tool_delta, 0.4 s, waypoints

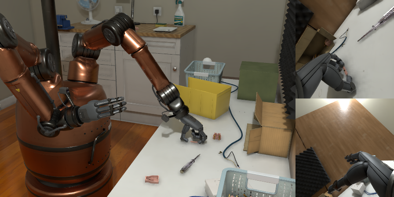R -93 327 856, 89 -16 44, 37 -31 -87, 81, tips 13 -10 103, 18 89 104, 3 90 105, -11 90 102. L 174 585 1066, 1 100 -1, -95 1 30, 23, tips 13 -14 90, 13 -64 91, 5 -37 63, -8 -34 56. Camera 585, 0 35 94, 100 0 0

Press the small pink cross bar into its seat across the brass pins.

R500500500 L500500502500500500501t500500500i500500500m500500500r500501500
